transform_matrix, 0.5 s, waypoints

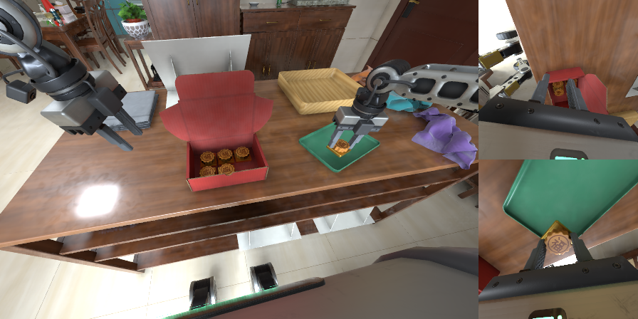R 409 -412 75, 0 -1 -100, -29 -96 0, 48. L 421 168 197, 8 -18 -98, 92 -36 14, 34. Base. Head -12 50. Camera 115 -15 439, 63 -13 -77, -20 -98 0
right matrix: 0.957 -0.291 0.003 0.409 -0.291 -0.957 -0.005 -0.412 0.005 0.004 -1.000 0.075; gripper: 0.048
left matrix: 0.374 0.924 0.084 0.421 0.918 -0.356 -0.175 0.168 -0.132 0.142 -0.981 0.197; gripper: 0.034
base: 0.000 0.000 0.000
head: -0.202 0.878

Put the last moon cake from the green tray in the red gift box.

right matrix: 0.929 -0.370 0.001 0.415 -0.370 -0.929 -0.004 -0.338 0.002 0.003 -1.000 0.121; gripper: 0.042
head: -0.200 0.878
